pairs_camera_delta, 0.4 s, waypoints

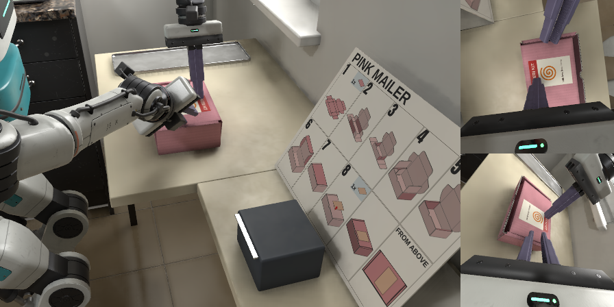R -96 -86 991, 21 2 98, 80 -57 -16, 20. L -77 -146 1090, 6 92 38, -97 14 -20, 0. Base. Camera 607, 1 -81 -59

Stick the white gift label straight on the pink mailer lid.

R: position x=+2 y=+16 z=+9 rotation rx=-0.1 ry=+0.5 rz=-0.1 grip=-20 | L: position x=-35 y=+10 z=-5 rotation rx=+14.0 ry=-1.1 rz=+1.7 grip=+18 | base forward=+0 left=+0 turn_left=+0.0
